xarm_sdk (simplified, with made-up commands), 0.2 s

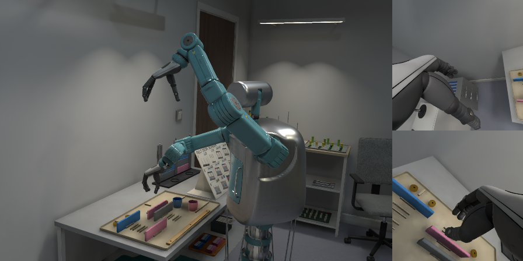R 504 -116 155, 2 -2 -100, 82 -58 3, 30, tips 15 24 125, 21 69 125, 4 69 125. L 479 184 624, 0 0 -100, -100 0 0, 96, tips 15 12 123, 21 -106 124, 4 -106 125. Base. Camera 550 1477 750, -15 -97 -18, -99 15 4
right.set_servo_cartesian([503.8, -116.4, 154.7, 178.5, 0.1, 54.7])
right.set_gripper_position(264)
right.move_thumb(15.1, 24.3, 124.6)
right.move_index(21.2, 69.4, 125.1)
right.move_middle(4.4, 68.8, 125.1)
left.set_servo_cartesian([478.6, 183.7, 624.3, 179.8, 0.1, -90.0])
left.set_gripper_position(850)
left.move_thumb(15.2, 12.0, 123.1)
left.move_index(21.2, -105.7, 124.2)
left.move_middle(4.1, -106.2, 125.3)
base.move(0.0, 0.0, 0.0)

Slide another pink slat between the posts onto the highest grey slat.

right.set_servo_cartesian([497.4, -63.4, 134.8, 179.1, 0.2, 54.6])
right.set_gripper_position(260)
right.move_thumb(15.7, 25.2, 123.8)
right.move_index(21.0, 68.5, 125.1)
right.move_middle(4.4, 69.0, 125.1)
left.set_servo_cartesian([478.3, 183.7, 624.2, 179.8, 0.0, -90.0])
